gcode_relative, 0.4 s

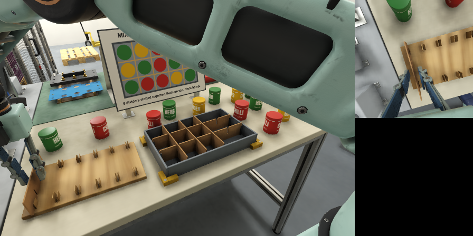R 505 466 63, 0 0 -100, 0 -100 0, 28. Base. Camera 36 242 436, 79 -31 -53, -38 -92 -4

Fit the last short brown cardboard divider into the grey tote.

G91 G1 X0.7 Y0.7 Z-4.1 A0.0 B0.0 C0.0 S0.0
